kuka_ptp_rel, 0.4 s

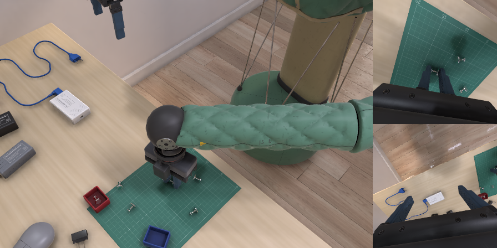R joints 97 24 -86 87 96 -97 64, 836 6 258, 0 0 -100, 0 100 0, 110. L joints 81 48 -87 86 84 -85 61, 880 343 14, 0 0 -100, -38 92 0, 20. Torso joints 551. Camera 1084 702 744, -35 -52 -78, -82 57 0

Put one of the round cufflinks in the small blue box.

L: PTP_REL {A1 -0.01, A2 -0.04, A3 0.03, A4 -0.09, A5 0.09, A6 -0.09, A7 -0.07}
L: GRIP(10.1)
